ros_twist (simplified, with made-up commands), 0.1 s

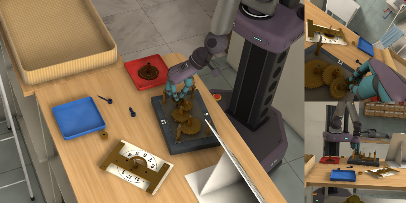R 545 50 83, 4 1 -100, 87 -49 3, 4, tips 14 34 124, 24 52 126, 7 54 125, -10 43 56, -22 42 51. Camera 1488 802 1363, -50 -46 -74, -71 70 4

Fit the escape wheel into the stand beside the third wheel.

twist: {linear: {x: -0.001, y: 0.000, z: 0.005}, angular: {x: 0.00, y: 0.00, z: 0.00}}
gripper: {position: 0.000}
thumb: {thumb_x: -0.012, thumb_y: -0.069, thumb_z: 0.020}
index: {index_x: 0.011, index_y: 0.045, index_z: 0.015}
middle: {middle_x: 0.002, middle_y: 0.031, middle_z: 0.012}
ring: {ring_x: 0.000, ring_y: 0.000, ring_z: 0.000}
little: {little_x: 0.000, little_y: 0.000, little_z: 0.000}
